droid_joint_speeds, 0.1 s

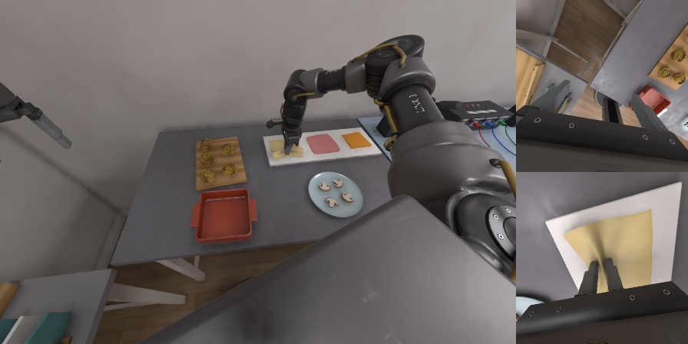R joints 102 42 -125 86 -63 10 -117, 559 -393 28, 0 0 -100, 95 -32 0, 16. L joints 137 24 -131 88 -74 42 145, 551 278 322, 0 0 -100, 0 -100 0, 110. Torso joints 762. Base. Head -26 52. Camera 117 -33 571, 56 -27 -78, -44 -90 0

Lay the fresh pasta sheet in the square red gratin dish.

[0.01, 0.02, 0.01, 0.05, 0.00, -0.03, 0.03, 0.92, 0.00, 0.00, 0.00, 0.00, 0.00, 0.00, 0.00, 0.00, 0.000, 0.000, 0.000, 0.00, 0.00, 0.00]
